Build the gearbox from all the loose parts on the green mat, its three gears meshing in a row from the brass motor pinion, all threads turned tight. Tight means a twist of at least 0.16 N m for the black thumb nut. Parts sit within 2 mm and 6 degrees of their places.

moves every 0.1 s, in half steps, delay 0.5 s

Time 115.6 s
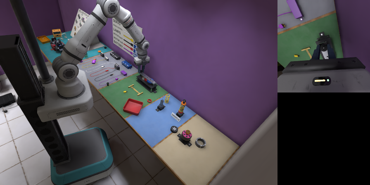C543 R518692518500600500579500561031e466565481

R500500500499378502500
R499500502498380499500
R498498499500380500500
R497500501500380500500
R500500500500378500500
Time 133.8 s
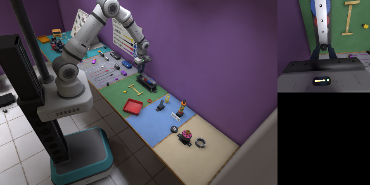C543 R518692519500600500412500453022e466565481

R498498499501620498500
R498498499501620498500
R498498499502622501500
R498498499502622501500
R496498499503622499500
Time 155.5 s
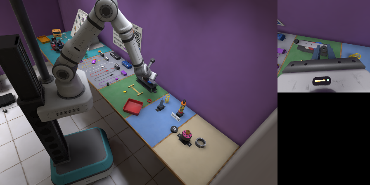C543 R539681484542567561582500443022e472559445

R499500502
R503500505
R506500508
R508502509
R506502508
R506502508
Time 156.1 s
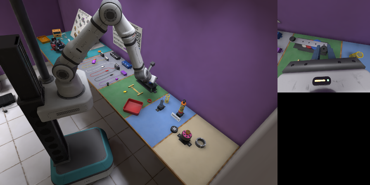C543 R539684484543567561582500443022e474561446

R506500508
R507502511
R507502511
R508502509
R506502508
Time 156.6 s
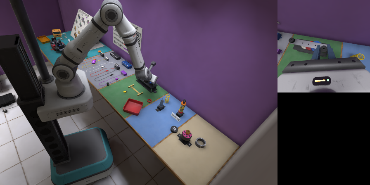C543 R541684487542567561582500443022e475562447

R506502508
R504504508
R505506504
R503510503
R502510501
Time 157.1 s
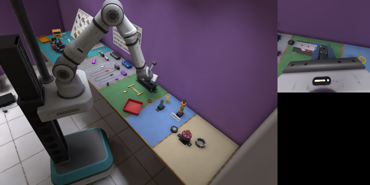C543 R543685489542567561582500443022e476563448

R500510500498500499500
R498510499
R497512501
R500512500
R500510500
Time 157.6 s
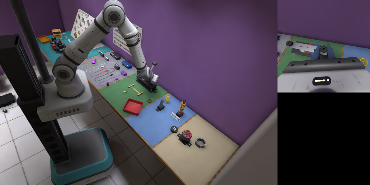C543 R544687490542567561582500443022e478564449

R500506500
R500504500
hold
hold
R498502499500500500512
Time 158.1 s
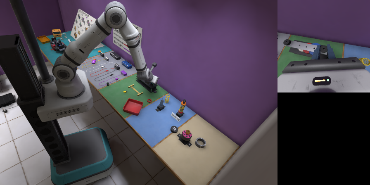C543 R544690490543567560582500443022e480566450

hold
hold
hold
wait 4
R500498500497496503500
R497498501491488508500
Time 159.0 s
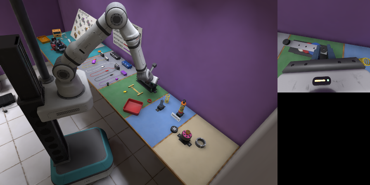C543 R544690490543567561582500443025e480566450

R494496500484480511500
R492494497477472513500
R491492495468464513500
R492492493464458513500
R492492493460454512500
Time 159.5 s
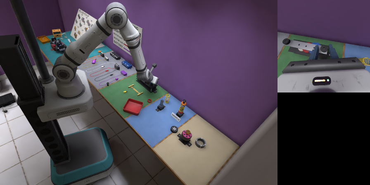C543 R543690490541569560583500444034e480566450

R493490489458450511500
R494490487456446506500
R494492485455444502500
R496496488456438498500
R499498489458434492500
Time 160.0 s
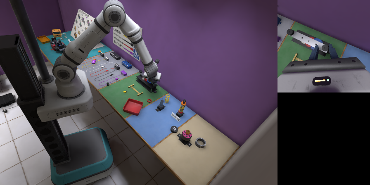C543 R541689490516585550595500470034e477564452

R501502490463428490500
R502500494474420489500
R501500498484412492500
R502500501493406496500
R502500501499402497500
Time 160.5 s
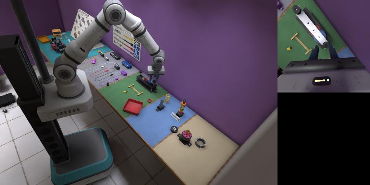C543 R540687487497598518598499519034e477565460

R502500501500402500500
R502498501500402500500
R501500503500402500500
R501500503500400500500
R501500503500400500500
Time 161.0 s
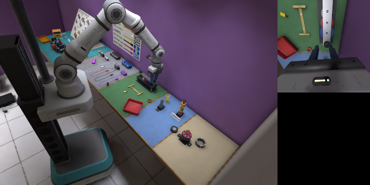C543 R541687486500600500559500580034e476566464

R503498503500402500500
R501498503499402502500
R501500503499402502500
R501500503500400500500
R501500503500400500500
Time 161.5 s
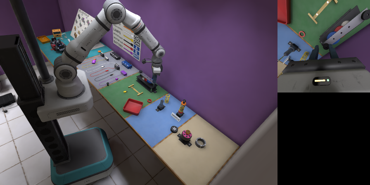C543 R541687487500600500478500597034e476566464

R501500503500400500500
R501500503500402500500
R501500503500402500500
R501498503500402500500
R501500503500402500500
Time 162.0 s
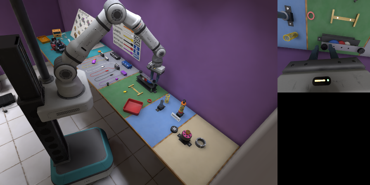C543 R542687488500600500412500547034e476566464

R501500503500408500500
R500500500500420500500
R500498500500434500500
R500500500500452500500
R501500503500468500500
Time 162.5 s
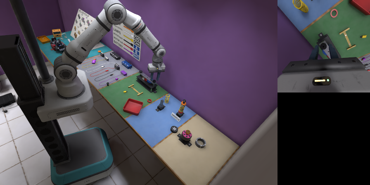C543 R542687488500600500407500464034e477567465

R499500502500484500500
R500498500
hold
R500500500500500500500
R500500500
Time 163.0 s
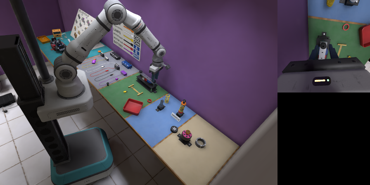C543 R542687488500600500442500419034e477567465

R500504500
R500508500
R499516502
R497524503
R497522503
R499514502
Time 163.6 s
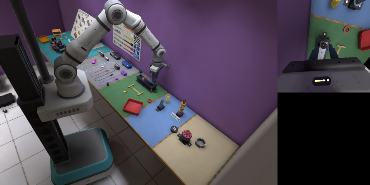C543 R542687489500600500446500416034e477567465

hold
hold
hold
R500500500502546501484
R500500500502592501500
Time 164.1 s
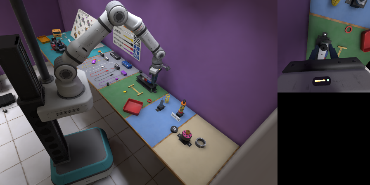C543 R542692489500600500446500416034e479569466

R500500500500618500500
R498500499500620500500
R500498500500622500500
R500498500500622500500
R500498500500622500500
R498498499500620500500
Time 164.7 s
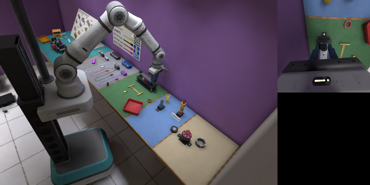C543 R542692489499600501418500443023e479569466

R498498499500620500500
R498498499500622500500
R498498499500622500500
R498498499500622500500
R497498501500620500500
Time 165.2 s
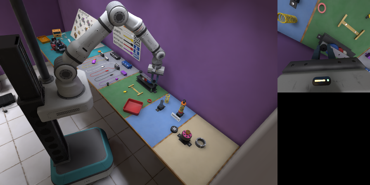C543 R542692489500600501410500543022e479569466

R497498501500620500500
R497498501502622501500
R500498500502622501500
R499498502500622500500
R500498500500606500510
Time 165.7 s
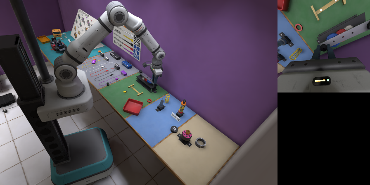C543 R542692489500600500492500600022e479569466

R500498500500528500509
R499498502500442500500
R499498502500390500500
R498500499500380500500
R499500497500378500500
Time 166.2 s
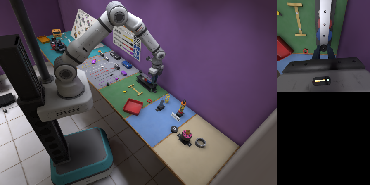C543 R542692489500600500582500557022e479569466

R501500498500378500500
R500500500500378500500
R500500500499380502500
R500500500500380500500
R500500500500378500500
